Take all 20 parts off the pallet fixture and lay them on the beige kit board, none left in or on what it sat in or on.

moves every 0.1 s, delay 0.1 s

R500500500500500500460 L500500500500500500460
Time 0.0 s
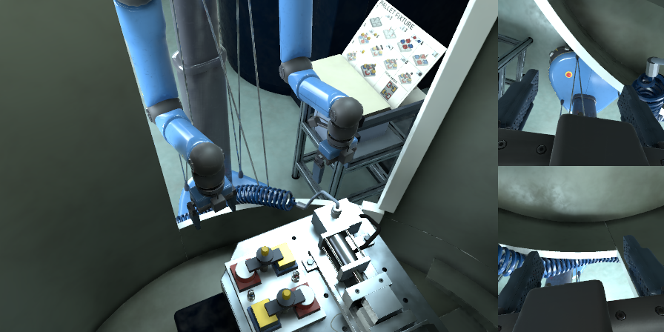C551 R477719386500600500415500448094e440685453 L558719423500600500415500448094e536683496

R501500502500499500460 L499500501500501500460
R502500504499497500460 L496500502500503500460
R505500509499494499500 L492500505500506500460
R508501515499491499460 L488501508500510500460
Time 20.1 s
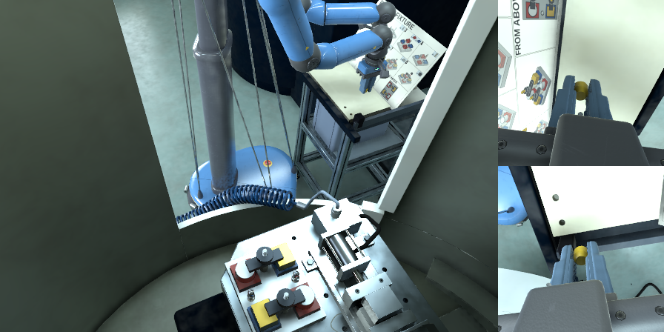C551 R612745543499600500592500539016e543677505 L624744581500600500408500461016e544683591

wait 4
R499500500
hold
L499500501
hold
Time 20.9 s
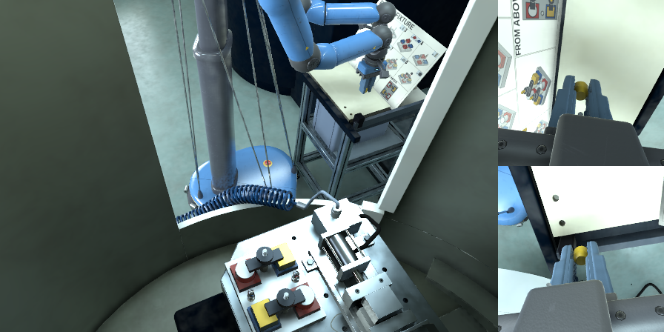C551 R612745544500600500592500539016e542677505 L624744581500600500408500461016e544683591

hold
R500504500 L500503500
R500510500 L500509500
R501518501500500499500 L501518501
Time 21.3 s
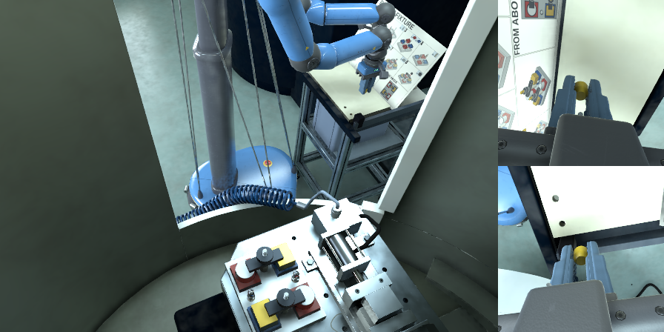C551 R612747544500600500592500539016e543677505 L624746581500600500408500461016e544683591

R501525501 L502526501
R501530501 L501530501
R501532502 L500532501
R500531501 L500532501
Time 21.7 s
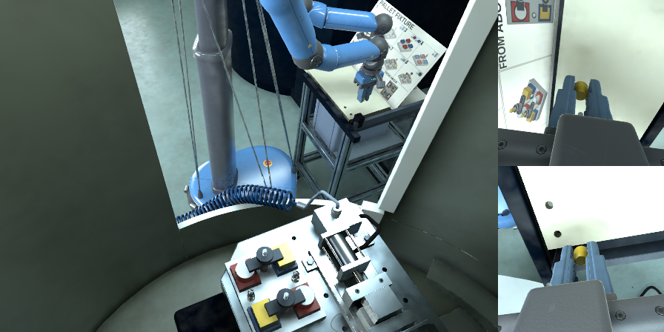C551 R612758544500600500592500539016e545676506 L624758582500600500408500461016e546683591

R500528500 L500528500
R500522500 L500522500
R500515500 L499516500
R500510500 L500510500
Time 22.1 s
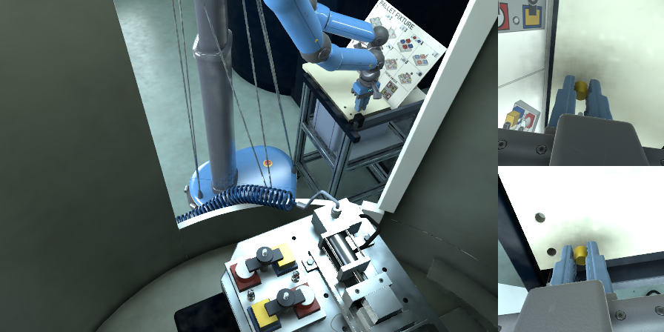C551 R612770544500600500592500539016e551673509 L624770582500600500408500461016e550682591

R499507500 L500506500
R500503500 L500503500
hold
L500500500
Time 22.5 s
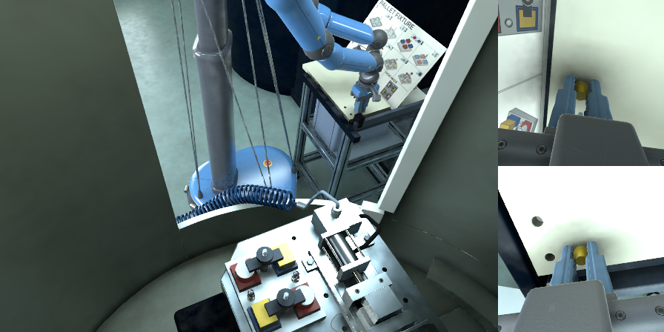C551 R612772544500600500592500539016e553671511 L624772582500600500408500461016e551681590

hold
R500502500500500500515 L500500500500500500515
hold
hold
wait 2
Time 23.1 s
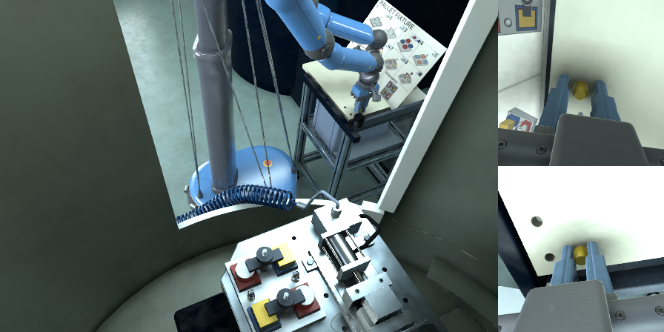C551 R612772544500600500592500539023e553671511 L624772582500600500408500461031e551681590

R500500500
R499499500 L500499500
R499494500 L499494500
R499488499 L499488499
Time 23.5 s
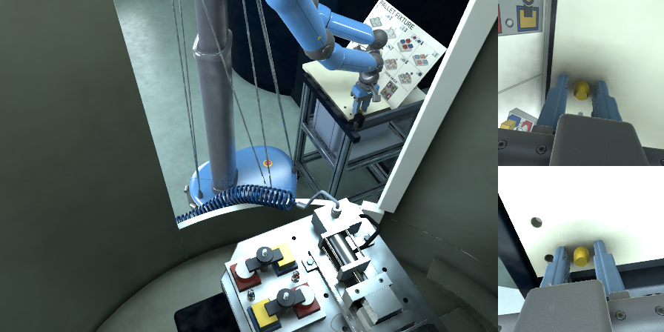C551 R612772544500600500592500539031e553671511 L624772582500600500408500461031e551681590

R497479495500503500500 L497480497500502500500
R493472489500507500500 L493472493500505500500
R487472480500512500500 L485469485501510500500
R482475473500516500521 L479468477501515500521
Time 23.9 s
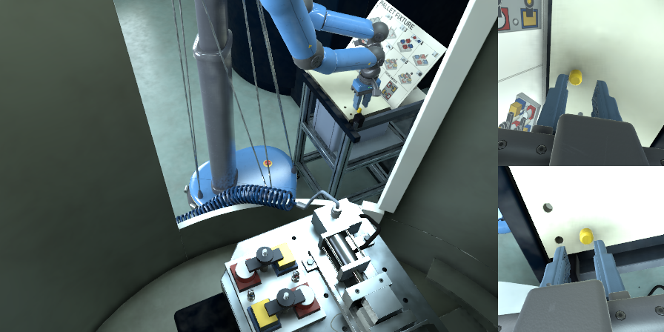C551 R609761539501600500596499529031e541678503 L621760578500600500405500469031e543683590

R480477470500518500500 L476468475500517500500
R480477469500519501500 L475469474500518500500
R481478469499519501500 L475470474500518500500
R481478470499519500500 L476470475500518500500
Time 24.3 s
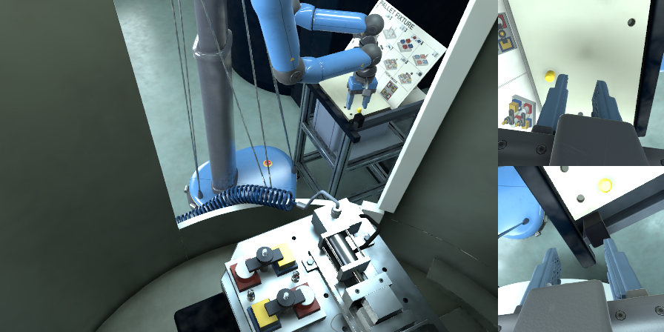C551 R601751528500600500600500505052e530682496 L611748568501600501400501492031e535684591

R481477470500518500500 L476469475499518501500
R481477470500518501500 L475469474500517501500
R481478470500519501500 L476469474500517500500
R480478470499519501500 L476470475500517500500
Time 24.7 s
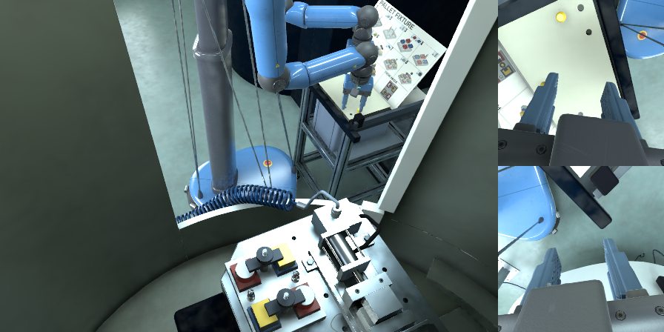C551 R592740513500600501596500473052e516685488 L599732556502600500402502522052e528685592

R480477469499519501500 L479473478500516500500
R481477470500519500500 L483478482500513501500
R481477470500518500500 L488485487499509501500
R481478470499518501500 L493491492499505500500
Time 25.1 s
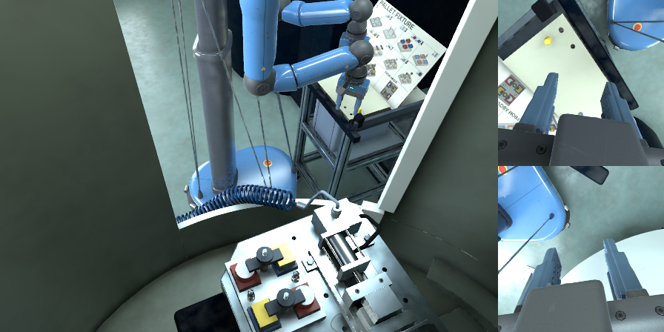C551 R584731501500600501587500450052e508685486 L592723548502600500408502539052e527685592

R483480474499517501500 L497496497500502500500
R486483478499514500500
R490488484500509500500
R494493491500506501500 L500500500
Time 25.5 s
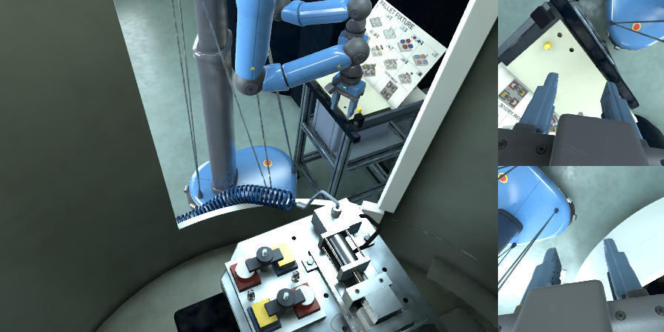C551 R577723490500600500573500432052e500684486 L591721547502600500409502542052e527685592

R498497496
hold
hold
hold
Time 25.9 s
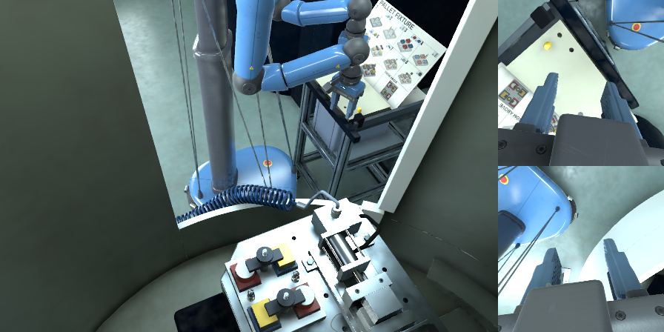C551 R576721489500600500570500429052e499684486 L591721547502600500409502542052e527685592

R499500500 B500499498
B501497492
B502493482
B503489471
